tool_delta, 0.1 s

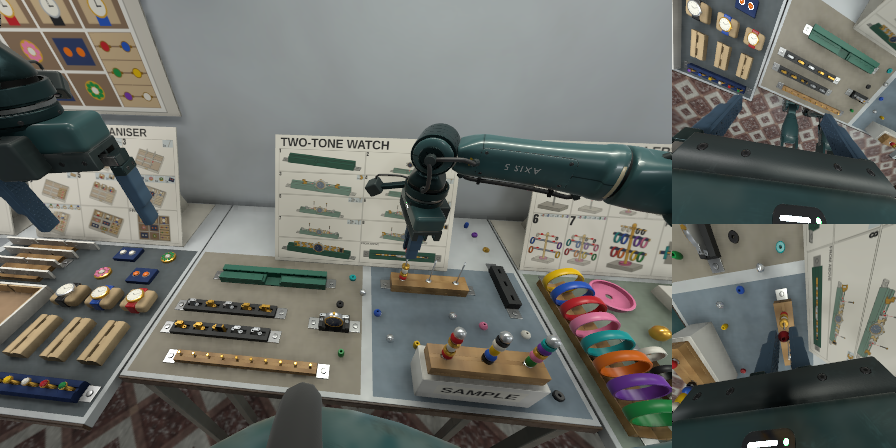R 148 371 367, 0 100 0, 1 0 100, 15. L -300 203 257, 0 100 1, 99 0 11, 110. Base. Camera 492, 0 64 77, 100 0 0

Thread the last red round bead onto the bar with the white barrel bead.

R500500506500500500495 B500500500
